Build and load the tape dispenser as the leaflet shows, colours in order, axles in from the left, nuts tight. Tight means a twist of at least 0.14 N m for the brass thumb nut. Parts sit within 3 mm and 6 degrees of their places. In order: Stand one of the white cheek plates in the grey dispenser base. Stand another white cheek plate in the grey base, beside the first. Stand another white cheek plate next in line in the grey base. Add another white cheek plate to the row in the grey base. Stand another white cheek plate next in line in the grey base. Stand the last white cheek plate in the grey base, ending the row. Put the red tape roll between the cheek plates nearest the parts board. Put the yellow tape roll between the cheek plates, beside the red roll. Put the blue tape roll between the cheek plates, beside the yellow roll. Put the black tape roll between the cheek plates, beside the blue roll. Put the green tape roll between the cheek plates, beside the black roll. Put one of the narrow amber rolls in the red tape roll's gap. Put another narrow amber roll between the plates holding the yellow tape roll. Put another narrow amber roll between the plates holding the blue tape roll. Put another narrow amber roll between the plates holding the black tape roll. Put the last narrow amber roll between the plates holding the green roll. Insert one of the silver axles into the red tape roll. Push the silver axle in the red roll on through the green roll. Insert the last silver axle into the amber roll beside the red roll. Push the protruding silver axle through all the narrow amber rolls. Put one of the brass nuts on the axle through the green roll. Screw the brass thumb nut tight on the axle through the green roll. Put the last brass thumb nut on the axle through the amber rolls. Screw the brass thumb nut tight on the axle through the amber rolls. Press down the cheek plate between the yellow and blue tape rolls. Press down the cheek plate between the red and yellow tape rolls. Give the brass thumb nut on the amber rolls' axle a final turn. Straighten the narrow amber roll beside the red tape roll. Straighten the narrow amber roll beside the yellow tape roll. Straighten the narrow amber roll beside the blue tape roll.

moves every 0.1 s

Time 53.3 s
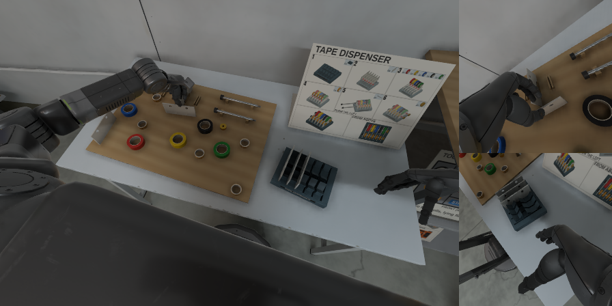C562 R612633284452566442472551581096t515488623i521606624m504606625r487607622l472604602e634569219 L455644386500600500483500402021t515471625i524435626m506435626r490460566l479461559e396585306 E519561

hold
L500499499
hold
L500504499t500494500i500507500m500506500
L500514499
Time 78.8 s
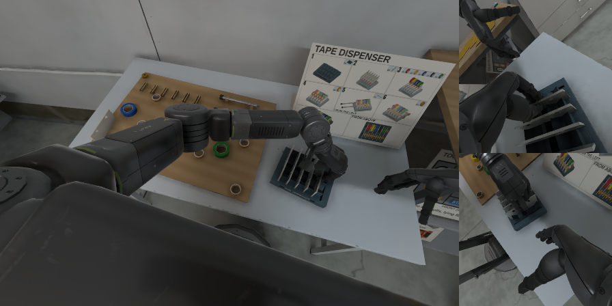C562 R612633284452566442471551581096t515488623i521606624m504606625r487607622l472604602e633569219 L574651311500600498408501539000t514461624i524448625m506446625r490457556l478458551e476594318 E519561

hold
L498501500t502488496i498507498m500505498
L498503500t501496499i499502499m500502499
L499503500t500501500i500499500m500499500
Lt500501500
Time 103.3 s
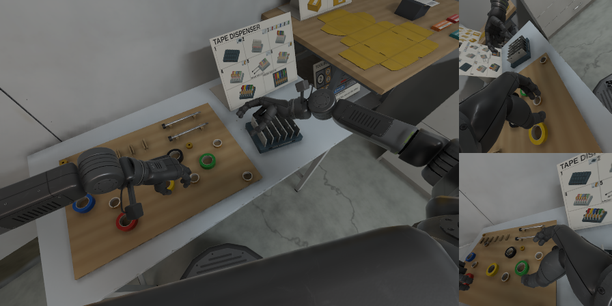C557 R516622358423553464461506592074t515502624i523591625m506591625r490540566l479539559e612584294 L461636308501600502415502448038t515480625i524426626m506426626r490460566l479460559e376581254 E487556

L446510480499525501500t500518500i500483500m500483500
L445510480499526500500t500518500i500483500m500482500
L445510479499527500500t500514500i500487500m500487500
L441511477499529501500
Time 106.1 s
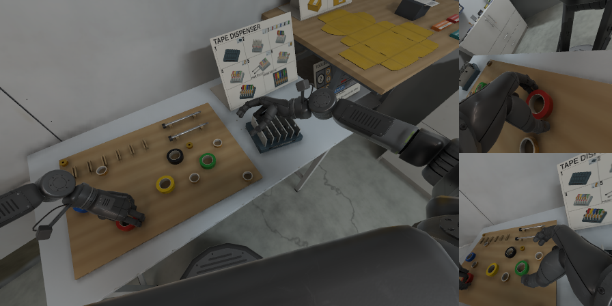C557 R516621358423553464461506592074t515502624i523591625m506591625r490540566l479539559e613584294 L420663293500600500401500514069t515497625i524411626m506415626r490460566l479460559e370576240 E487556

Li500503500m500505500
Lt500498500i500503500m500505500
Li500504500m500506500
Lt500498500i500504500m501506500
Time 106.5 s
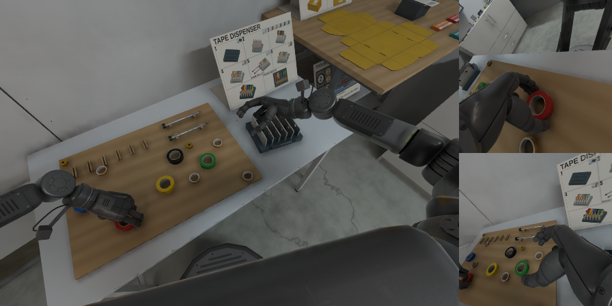C557 R516621358423553464461506592074t515502624i523591625m506591625r490540566l479539559e613584294 L420663293500600500401500514062t515495625i523415626m506421626r490460566l479460559e369576240 E487556

Lt500502500i500504500m501501500
Li500504499
Li500504499
Lt500502499i500505500
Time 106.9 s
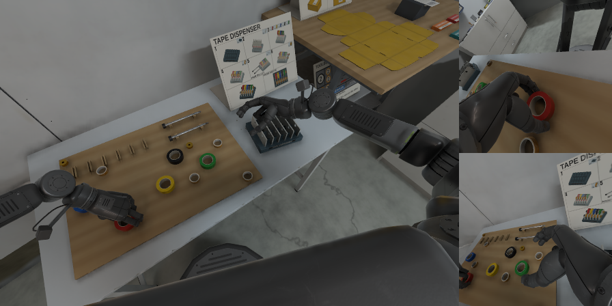C557 R516621358423553464461506592074t515502624i523591625m506591625r490540566l479539559e613584294 L420663293500600500401500514061t515497625i523421625m507422626r490460566l479460559e369576240 E487556

Li500504500
Li500504500
Lt500501500i500505500
hold
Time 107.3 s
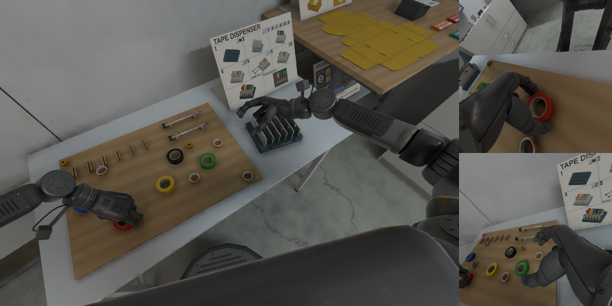C557 R516621358423553464461506592074t515502624i523591625m506591625r490540566l479539559e613584294 L420663293500600500401500514061t515500624i524426625m507422626r490460566l479460559e369576240 E487556

R500501500 L500498500t500491501i500501500m499504499
R496509500 L500492500t501483500i500502499m499507498r500500497l500500498
R491516499 L501483501t501479500i499505499m500508498
R493513499 L506473505500498499500t501483499i499509498m500507498r500500497l501500497
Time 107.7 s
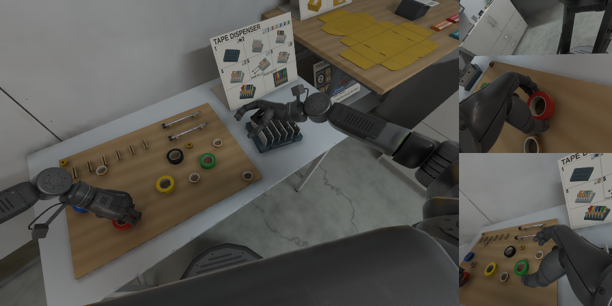C557 R514626358423553464461506592074t515502624i523591625m506591625r490540566l479539559e611586295 L421659294500600500401500513056t515495624i524424625m506424625r490460563l479460557e369575240 E487556

L514466511500497496500t500483499i499511498m500509498r500500497
L530471524500493493500l501500498
L545478537501490490500r500500497l500500498
L553484544501488487500e514514532
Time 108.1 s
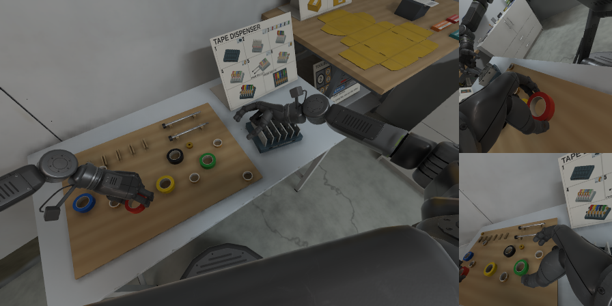C557 R513626358423553464461506592074t515502624i523591625m506591625r490540566l479539559e610587295 L435648305511599501401511502056t515496624i524425625m506425625r490460560l479460555e370575244 E487556

L555486546501488486500t501482500r500499497l500500498
L555487546501487486500
L556487545501487486500r500499498l500499498
L556486545501487487500e526519532
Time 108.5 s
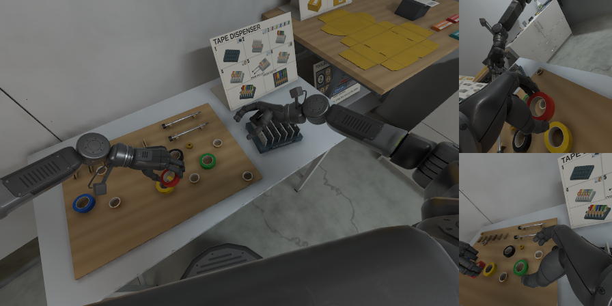C557 R513627358423553464461506592074t515502624i523591625m506591625r490540566l479539559e610587295 L459642324530595505406531485056t515496624i524425625m506425625r490459558l479460553e379583258 E487556

L556486545501487487500i499509499r499499498l500499498e529517532
R500499499 L556487545501487487500e533518531
R498502499 L555488544501487487500e536519529
R488515497 L550495538502489488500m500507498r500498499l500499500e537519524
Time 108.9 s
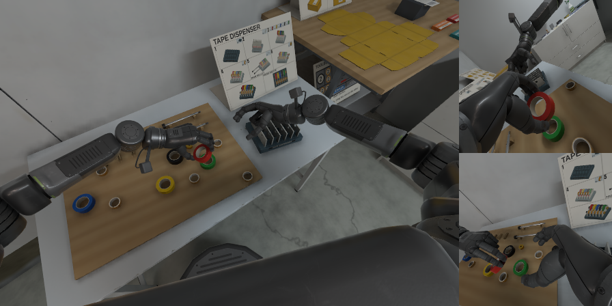C557 R513627358423553464461506592074t515502624i523591625m506591625r490540566l479539559e610587295 L483637343546588512417547469056t515496624i524425625m506425625r490458556l478459551e392590271 E487556

R478528494 L543503531502491491500
R473529490 L530510520501494495500
R475520489 L516512509
R481511491 L506509501
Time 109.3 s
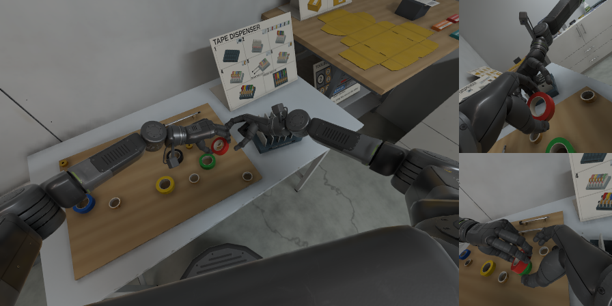C557 R503638355423553464461506592074t515502624i523591625m506591625r490540566l479539559e603594296 L494641351550585515423552464056t515496624i524425625m506425625r490457556l478458551e404597277 E487556

R487507493 L501503499
R494503496
hold
Lt502482499
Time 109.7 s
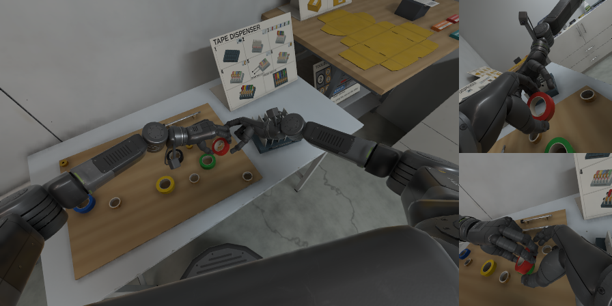C557 R500640354423553464461506592074t515502624i523591625m506591625r490540566l479539559e602596296 L494642351550585516423552464056t515496624i524425625m506425625r490457556l478458551e405597277 E487556

hold
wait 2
R499498499
L499499498
hold
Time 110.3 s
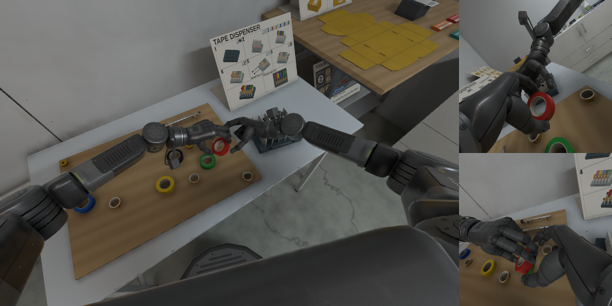C557 R500640354423553464461506592074t515502624i523591625m506591625r490540566l479539559e602595296 L494642351550585516423552464056t516496624i524425625m506425625r490457556l478458551e405597277 E487556

R499499498
L499498499
hold
R498500498t500506500i500495500m501495500
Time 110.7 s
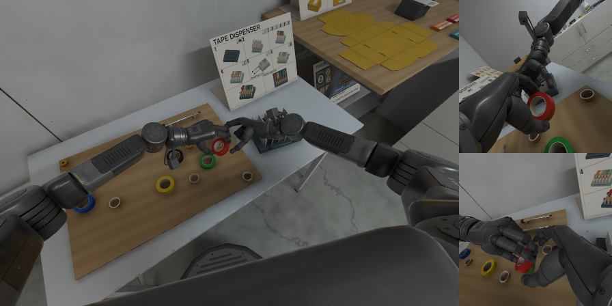C557 R500640353423553464461506592074t515502624i523591625m506591625r490540566l479539559e602595296 L494642351550585516423552464056t516496624i524425625m506425625r490457556l478458551e405597276 E487556

R494502496
R491504493500501500500i500495500m500495500
R490504493t500505500i500495500m500495500
R493503494t500505500i500495500m500495500
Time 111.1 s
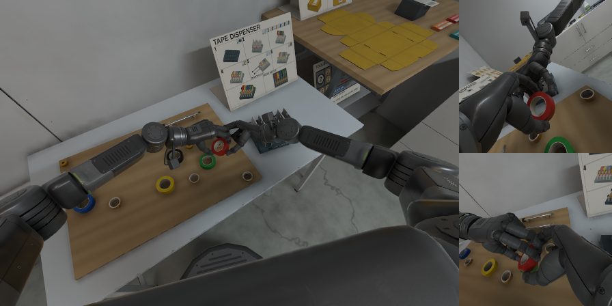C557 R497642351423553465462506592060t515509624i523584625m506584625r490540566l479539559e601596296 L494642351550585516423552464056t516496624i524425625m506425625r490457556l478458551e405597277 E487556

Rt500505500i500495500m500495500
R499500498500500500500t500504500i500499500m500495500
Rt500505500i500498500m500498500
Rt500511499i500495500m500495499r500500498l500500498
Rt500516498i500492499m500493498r500500497
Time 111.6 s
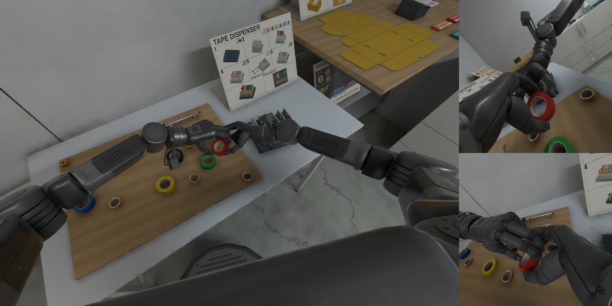C557 R497642351423553465462506592055t515512624i524582625m507582625r490540565l479539558e600597296 L494642351550585516423552464056t516496624i524425625m506425625r490457556l478458551e405597276 E487556

Rr500500497l501500497
Rt501516498i499490499m499491498r500500497
Rr500500497l501501498
Rr500500497l500500498 Lt500491500i499505499m500503499
Rm500491499r500500497l500500498 L499498499t500499500i499500500m500501500
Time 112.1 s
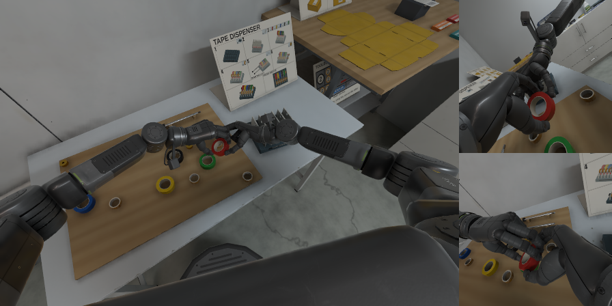C557 R497642351423553465462506592054t515513624i523582625m506582625r490540560l479540555e601597296 L494642351550585516423552464057t516497624i524425625m506425625r490457556l478458551e405597276 E487556

Lt500501500i500499500m500499500
Rr500501497l500501498 Lt500501500i500498500m500498500
Lt500501500i500497500m500497500
Lt500502500i500497500m500497500
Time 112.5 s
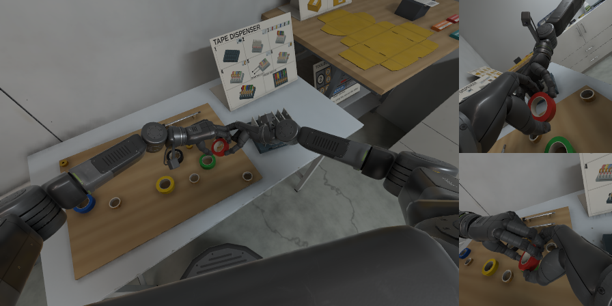C557 R497642351423553465462506592054t515512624i523582625m506582625r490541557l479541552e600597296 L494641351550585516423552464062t516499624i524422625m506423625r490457556l478458551e405597276 E487556

Rr500501499l500501499 Lt499507500i500488500m500487500r500502504l501502502
Lt499510500i500483500m500483500l500501503
L498495498t499506500r500502507l501502505
Rt501517498r499501499l500501499 L494489497t500499500m500493500r500500504l500501504
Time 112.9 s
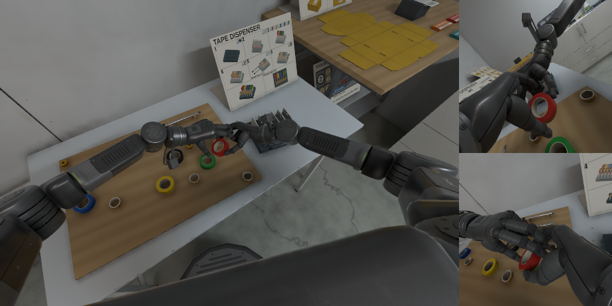C557 R497642351423553465462506592054t515512624i523581625m506581625r490541557l478541552e600597296 L493640350550585516423552464087t515508624i524406626m506406625r490459561l478460555e404597276 E487556

R503496502501500499500 L486484494500501501500t500495500r500500504
R509493507503501497500e507488505 L476480489500504503500t500495500r500500502l500500502
R518489515507502491500e512476510 L465485482500509508500r500500502
R527486524512502483500 L454497475500514515500t500498500r500500502l501500502
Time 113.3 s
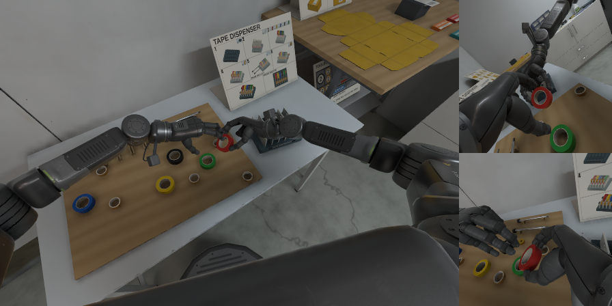C557 R502640356427562470464503593054t515512624i523581625m506581625r490542556l478542551e603592298 L482634345544589512416546471082t515502624i524405625m506405625r490459564l478460558e396590274 E487556

R532484531517503478500 L447508469499518519500e474473493
R533485533520504475500 L443514466498520522500r500501501e477473493
R532486534521504474500 L443515466499521522500r500501501e481476494
R532487535521504473500 L444517466499521522500e484480493
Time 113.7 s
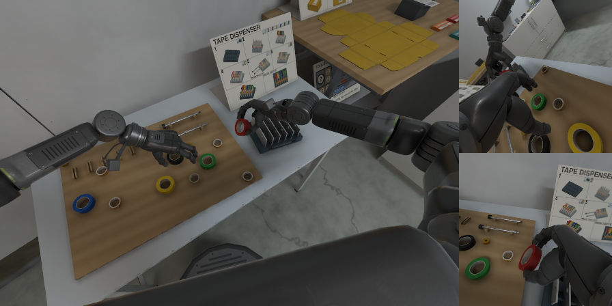C557 R517635371453588494467489594054t515512624i523581625m506581625r490542556l478542551e607580302 L458641332518598503402518497082t515502624i524405625m506405625r490460566l479461559e386580271 E487556

R532488535521505474500 L452521470499518519500
R531489533520505474500 L466527478499513514500
R526496528517504478500 L481529487499508508500
R518507519512502484500 L492524495499504504500
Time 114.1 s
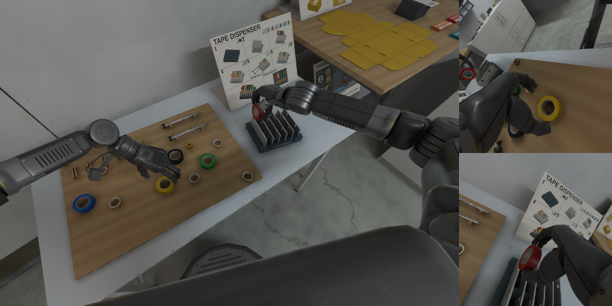C557 R530633385485597520467476591054t515512624i523581625m506581625r490542556l478542551e607579304 L445652324501600501401501513082t515502624i524405625m506405625r490460566l479461559e383578268 E487556

R510515510507501491500 L498515499
R504514503
R501510500
R499504498501500499500
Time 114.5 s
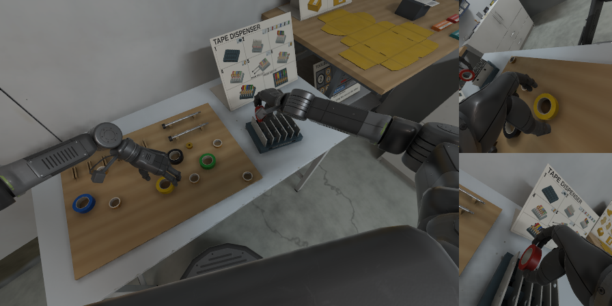C557 R532639387490597524466474591054t515512624i523581625m506581625r490542556l478542551e605582303 L445654324500600500401500513082t515502624i524405625m506405625r490460566l479461559e384580269 E487556

hold
hold
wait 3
L501499499
hold
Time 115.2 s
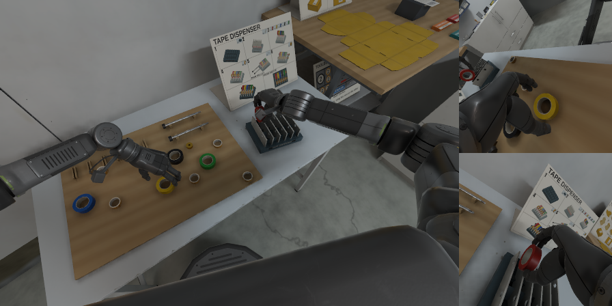C557 R532639387491597524466474591054t515512624i523581625m506581625r490542556l478542551e605583303 L445654324500600500401500513082t515502624i524405625m506405625r490460566l479461559e384580269 E487556

hold
hold
R500500499 L501509499t500494500i500505500m500505500
R500502500500499500500 L501518499
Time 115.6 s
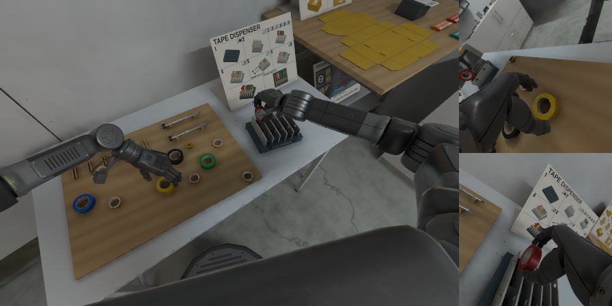C557 R532639387491597524466474590054t515512624i523581625m506581625r490542556l478542551e605583303 L445657324500600500401500513076t516499624i524408625m506407625r490460566l479461559e385581269 E487556

R500504500 L501520499t499494500i500505500m500505500
R500505499 L500516500t499495500i500505500m500505500e506506503
R500511498 L500510499t500495500i500505500m500505500
R500516499 L500505499t500495500i500505500m500505500
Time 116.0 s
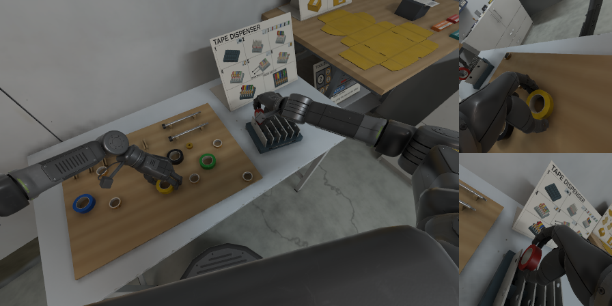C557 R532643387491597524465474590054t515512624i523581625m506581625r490542556l478542551e604584303 L446663324500600500401500513063t515492624i524414625m506414625r490460566l479461559e387584270 E487556

R500520499 Lt500495500i500505500m500505500
R500519499 Lt500495500i500505500m500505500
R500514499 L500499499t500500501i500505500m500505500
R500507499 Lt500497500i500501500m500501500
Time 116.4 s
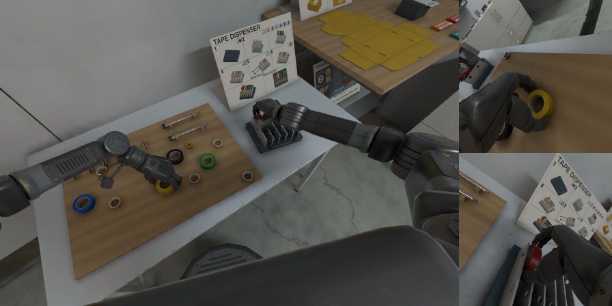C557 R532651387491597524466474590054t515512624i523581625m506581625r490542556l478542551e602588302 L446664324500600500401500513058t515492625i524418625m506418625r490460566l479461559e387584270 E487556

Lt501489499i500503500m500503499r500500498l500500499
Lt501482498i499505500m500505499r500500497l500500497
Lt501483498i499507499m500507498
Lt501483498i499510499m500509498r500500497
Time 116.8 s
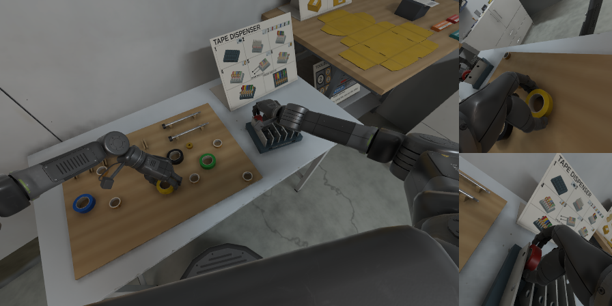C557 R532651387491597524466474590054t515512624i523581625m506581625r490542556l478542551e602589302 L446664324500600500401500513056t515488624i524417625m506417625r490460563l479460556e387584270 E487556

Lr500500497l501499498
Ll501499498
Lr500500497l501499498
Ll500500498
Rt500513499i500494500m500494499r500501500 L500498499r500499497l500500498
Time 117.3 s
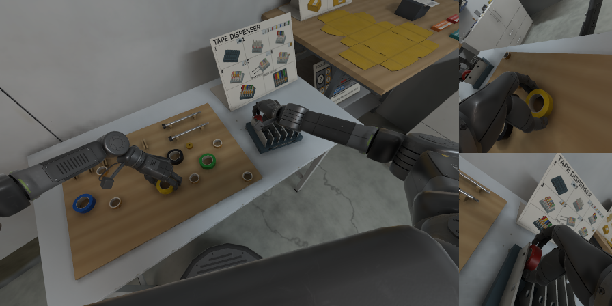C557 R532651387491597524466474590054t515512624i523581625m506581625r490542556l478542551e602589302 L446664324500600500401500513056t515488624i524417625m506418625r490460560l479459554e387584270 E487556

R500500499t500504500i500498500m500498500 L500492499
Rt500499500i500501500m500501500r500499500 L500483500t500484498r500499498l500499498
R500501499t500499500i500501500r500499500 L504472503500498498500
Rt500499500i500502500m500502500 L512465506500495495500
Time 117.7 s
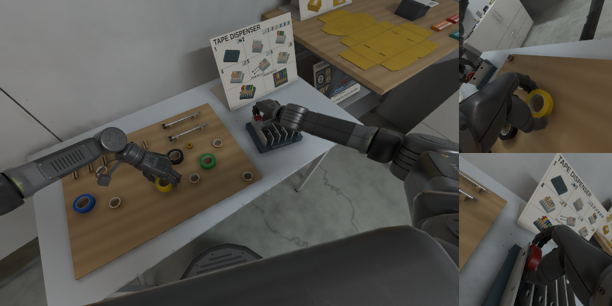C557 R532651387491597524466474590058t515510624i523583625m506583625r490542556l478542551e602589302 L446657325501600500401501512056t515489624i524417625m506418625r490459557l479459551e386582269 E487556

Rt500498500i500502500m500502500 L527467515500490490500t501483498m500508499r499499499e501495505
R500498499t500494500i500506500m500506500r500500501l500499501 L542473524500485484500e509505509
R500493500t500492500i500508500m500510500r500499504l501497503e502494503 L551477530501482480500e515514509
R500485499t500494500i500506500m500506500r500499507l500499503 L553478531501481479500r500498499e517518507
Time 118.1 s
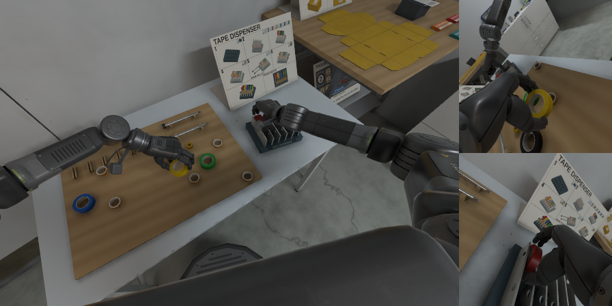C557 R532651387491597524466474590069t515505625i523589625m506589625r490541557l478541552e602588302 L463645334521598503403521493056t515489624i524418625m506418625r490458556l478459551e388583272 E487556

R498472496499500502500r500499506l501499505 L554478530501480479500e520520507
R495464492495499505500r500500504l501499504 L555481530501480479500e524523507
R489468484489498514500r500500502l500500503 L550489527502483482500e527524507
R483480476483496521500r500500502l500500502 L542499521502487486500
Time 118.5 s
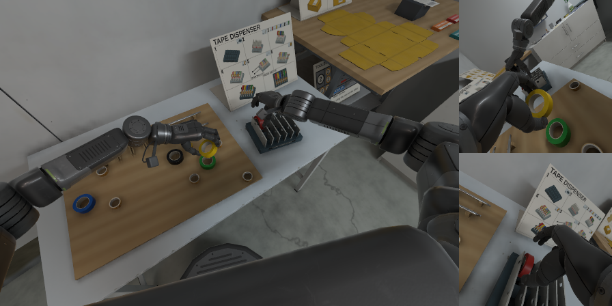C557 R530639383482597517467478592075t515502624i523591625m506592625r490540564l479539557e606581303 L485638347546588512417547470056t515489624i524418625m506418625r490457556l478459551e398591275 E487556

R479489471480495525500r500500502l500500502 L528507513501492492500
R478493471479496526500 L516511506
R479496471480496526500r500500501e504501496 L506509502
R478496471480496526500e501517490
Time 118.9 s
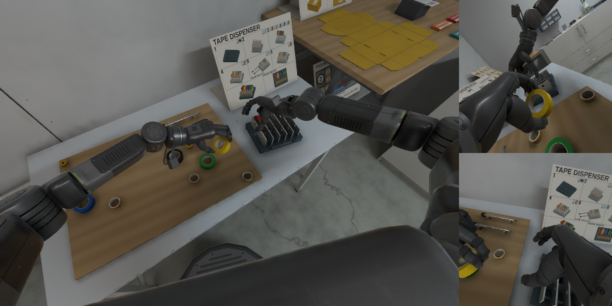C557 R519636370448585488466492594075t515502624i523591625m506592625r490540566l478539559e609577302 L494641351551585516423553464056t515489624i524418625m506418625r490457556l478459551e405597276 E487556

R477498471481496525500e497529486
R475500471482496524500e492533486
R473503474485497520500
R472509478490499513500
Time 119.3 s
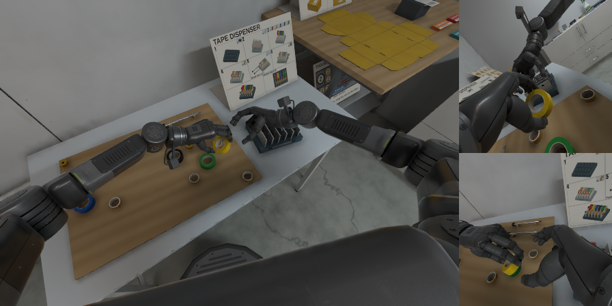C557 R509635359425558467462504592075t515502624i523591625m506592625r490540566l478539559e606589297 L494642351551585516423553464056t515489624i524418625m506418625r490457556l478459551e405598276 E487556

R474513483
R481511489499500501500
R488507493
R494503497
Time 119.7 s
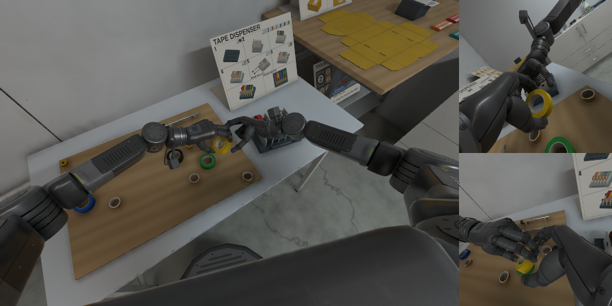C557 R501639354423553464461506592075t515502624i523591625m506592625r490540566l478539559e602594296 L494642351551585516423553464056t515489624i524418625m506418625r490457556l478459551e405598276 E487556

hold
hold
hold
R495501496t500504500i500495500m500496500
R491502494500500499500t500505500m500495500
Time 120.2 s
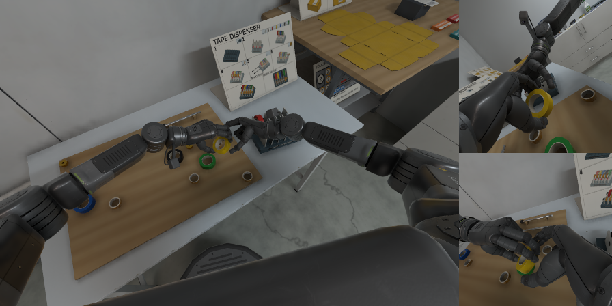C557 R500640353423553465462506592073t515503624i523590625m506591625r490540566l478539559e602595297 L494642351551585516423553464056t515489624i524418625m506418625r490457556l478459551e405598276 E487556

R492501494t500505500i500495500m500495500
Rt500505500i500495500m500495500
Rt500504500i500495500m500495500
R500499499t500504500i500495500m500495500
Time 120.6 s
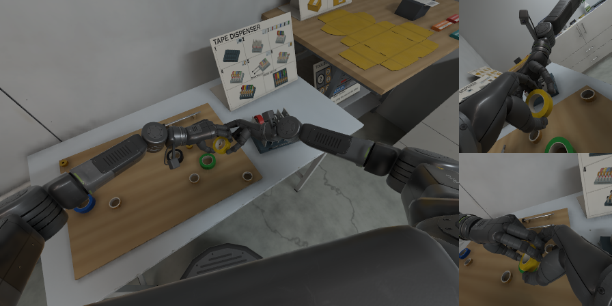C557 R498641352423553464462506592060t515509624i523584625m506585625r490540566l478539559e601594297 L494642351551585516423553464056t515489624i524418625m507418625r490457556l478459551e405598276 E487556

Rt500504500i501500500m500499500
Rt500504500i500501500m500501500
Rt500502500i500498500m500498500
Rt500507500i499493500m500493499r500500498l501500499
Rt500513499i499490500m500490499r500500497l501500497
Rt500515498m500491498
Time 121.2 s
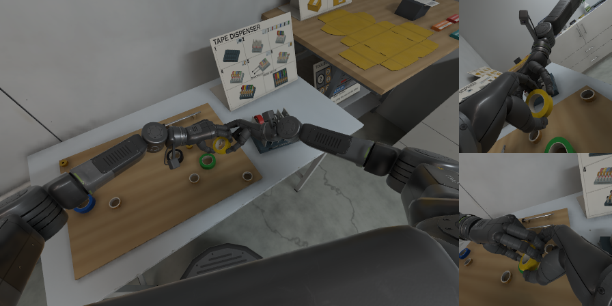C557 R498641352423553465462506592056t515512625i524582626m507582626r490540564l479539558e601595297 L494642351551585516423553464056t515489624i524418625m507418625r490457556l478459551e405598276 E487556

Rt501516498i499490499m500491498r500500497l501500498
Rr500500497l500500498
Rl500500498 Lt501487499i499507500m499506499
Rr500500497l500500498 L499498499t500496500i500502500m500502500
Rl500501498 Lt500501500i500499500m500499500
Rr500501497l500501498 L499498499t500501500i500499500m500499500
L499498499t500501500i500498500m500498500
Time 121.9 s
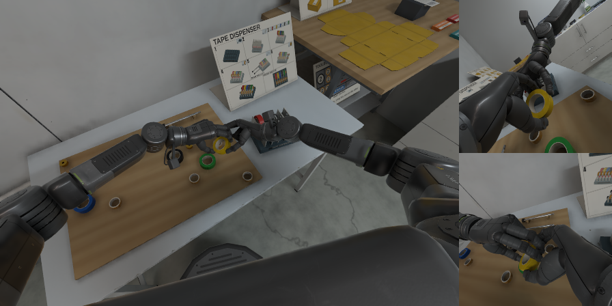C557 R498641352423553464462506592055t515512624i523582625m507582625r490540559l479540553e601595297 L494641351551585516423553464059t515491624i524416625m506417625r490457556l478459551e405597276 E487556

Lt500502500i500498500m500497500
Ri500491499r500501498l500501499 Lt500506500i500495500m500494500r500501501l500501501
Lt500510500i500490500m500490500r500501502l501502503
L499498499t500509500m500491500r500502506l500502505
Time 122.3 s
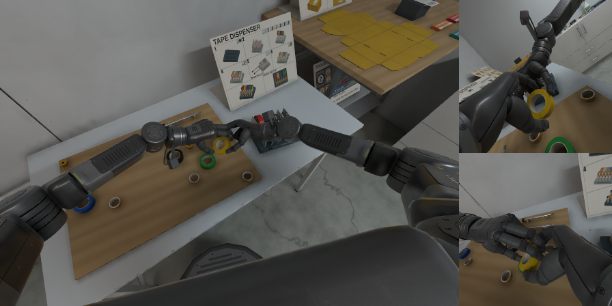C557 R498641352423553464462506592055t515512624i524581625m507582625r490542556l478541552e601595297 L494641351551585516423553464071t515496624i524410626m506410625r490458557l478460552e405597276 E487556

Ri499492499m499492499r499502499l500501499 L496492497r500501504l500501503
R501498500 L490486496r500501506l500500502
R507495504502500497500 L479480492500500501500r500501505l501500502
R515492510504501494500 L466479487500501503500r500502503e469480489
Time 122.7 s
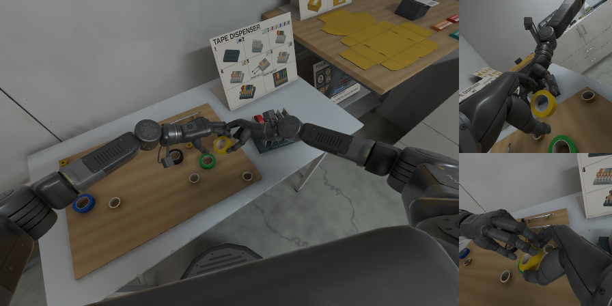C557 R499640353424555465462506592055t515512624i523581625m506582625r490543556l478542551e602594297 L490636349550585516423552464082t515502624i524405625m507405625r490459564l478461556e400594275 E487556

R525487521510502488500 L451487481499502505500r500500502l500500502e464479482
R533486529515503481500 L440498476498503508500r500500501l500500502e464481475
R538486535519504476500 L434504473497504509500e466483470
R538488535520504474500 L433505473498504510500l500500502e469483469
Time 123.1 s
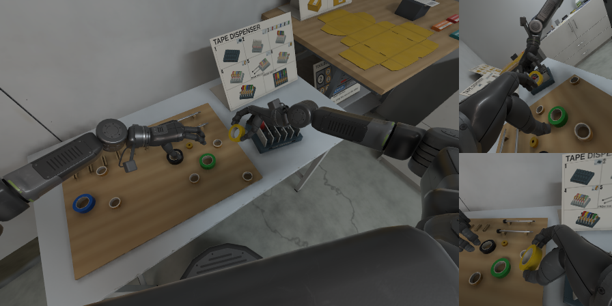C557 R513637364439577480466497594055t515512624i523581625m506582625r490543556l478542551e608581301 L467634341542590513417543466082t515502624i524405625m507405625r490460566l479461559e385586265 E487556

R539489536521504474500 L432507473498504510500e472482469
R538489536521504474500 L434507473497504510500
R538490536521505474500 L433507473497504510500
R535493533519505476500 L433507474497504510500
